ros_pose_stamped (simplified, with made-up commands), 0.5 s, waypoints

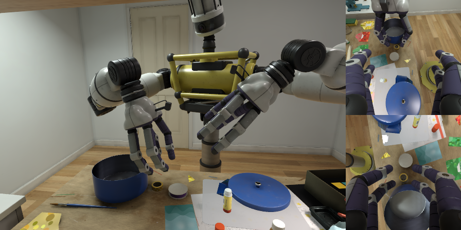R 676 72 109, -10 32 -94, 96 30 0, 60, tips 29 -45 234, 29 40 234, -29 41 234, -29 -40 234. L 570 225 226, 22 -68 -70, -95 -31 0, 202, tips 30 117 234, 29 -117 235, -29 -117 235, -29 117 235. Camera 1173 451 430, -82 -53 -24, -54 84 -2
right_pose: {position: {x: 0.6764, y: 0.0717, z: 0.1086}, orientation: {x: -0.584, y: -0.793, z: -0.103, w: 0.137}}
right_gripper: {position: 0.0597}
right_thumb: {thumb_x: 0.0295, thumb_y: -0.0452, thumb_z: 0.2342}
right_index: {index_x: 0.0295, index_y: 0.0402, index_z: 0.2340}
right_middle: {middle_x: -0.0295, middle_y: 0.0406, middle_z: 0.2340}
right_ring: {ring_x: -0.0295, ring_y: -0.0401, ring_z: 0.2339}
left_pose: {position: {x: 0.5698, y: 0.2248, z: 0.2261}, orientation: {x: 0.743, y: -0.543, z: 0.317, w: 0.229}}
left_gripper: {position: 0.2017}
left_thumb: {thumb_x: 0.0299, thumb_y: 0.1165, thumb_z: 0.2343}
left_index: {index_x: 0.0295, index_y: -0.1169, index_z: 0.2348}
left_middle: {middle_x: -0.0295, middle_y: -0.1167, middle_z: 0.2346}
left_ring: {ring_x: -0.0295, ring_y: 0.1169, ring_z: 0.2347}

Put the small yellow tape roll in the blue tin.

right_pose: {position: {x: 0.6742, y: 0.0817, z: 0.0333}, orientation: {x: -0.584, y: -0.793, z: -0.105, w: 0.139}}
right_gripper: {position: 0.0619}
right_thumb: {thumb_x: 0.0295, thumb_y: -0.0441, thumb_z: 0.2346}
right_index: {index_x: 0.0295, index_y: 0.0439, index_z: 0.2349}
right_middle: {middle_x: -0.0295, middle_y: 0.0441, middle_z: 0.2350}
right_ring: {ring_x: -0.0295, ring_y: -0.0438, ring_z: 0.2349}
left_pose: {position: {x: 0.5699, y: 0.2247, z: 0.2260}, orientation: {x: 0.742, y: -0.543, z: 0.319, w: 0.230}}
left_gripper: {position: 0.2016}
left_index: {index_x: 0.0295, index_y: -0.1167, index_z: 0.2349}
left_middle: {middle_x: -0.0295, middle_y: -0.1164, middle_z: 0.2350}
left_ring: {ring_x: -0.0295, ring_y: 0.1161, ring_z: 0.2350}
